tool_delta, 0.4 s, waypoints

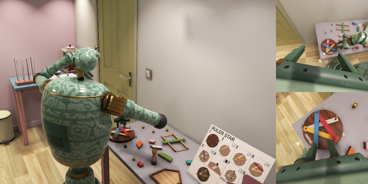R -106 848 1614, -8 90 42, 98 0 19, 36. L -323 535 1747, 64 75 19, 22 6 -97, 110. Base. Camera 970, 1 34 94, 100 -2 0

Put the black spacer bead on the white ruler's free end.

R409519476513496472500 L500500500500500500500 B500500500
